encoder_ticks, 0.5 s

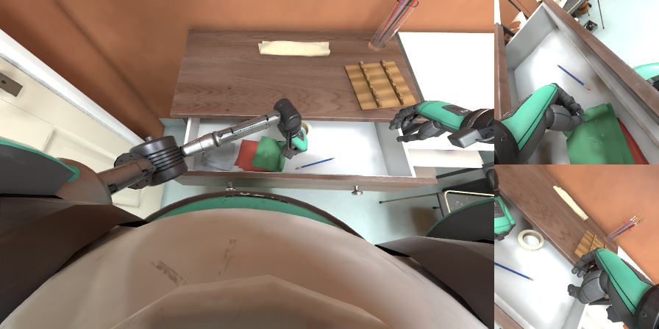R joints 5 121 -42 125 18 -2 82, 374 -393 230, 5 2 -100, 96 28 5, 22, tips 15 28 124, 21 65 125, 4 65 125, -12 66 122, -27 68 109. L joints 38 4 -66 80 41 -73 -26, 356 -113 61, -2 29 -96, -4 96 29, 0, tips 15 -37 126, 21 -52 126, 4 -51 126, -12 -47 122, -28 -49 109. Torso joints 283. Base. Head 6 66. Camera 93 6 642, 33 4 -94, 10 -100 -1
2103,3421,1571,3468,2255,2031,2981,22,15,28,124,21,65,125,4,65,125,-12,66,122,-27,68,109,2479,2095,1296,2960,2510,1214,1747,0,15,-37,126,21,-52,126,4,-51,126,-12,-47,122,-28,-49,109,283,0,0,2048,2112,2797

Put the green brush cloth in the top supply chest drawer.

2103,3421,1570,3468,2255,2031,2981,23,15,28,124,21,66,125,4,66,125,-13,65,122,-27,68,109,2470,2050,1292,2871,2509,1286,1715,0,16,-53,120,20,-44,123,4,-48,124,-13,-47,121,-28,-49,109,283,0,0,2048,2113,2797
